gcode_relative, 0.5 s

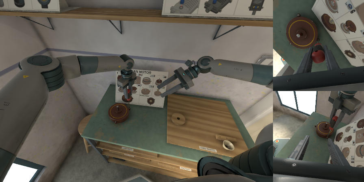R 511 -297 1150, 13 77 -62, 99 -17 0, 60. L 629 -119 1046, 0 0 -100, 58 -82 0, 33. Base. Camera 133 -27 1587, 68 -21 -70, -29 -96 0

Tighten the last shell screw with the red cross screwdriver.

T2 G91 G1 X-1.4 Y-1.9 Z0.9 A-0.1 B0.3 C-56.3 S22.8
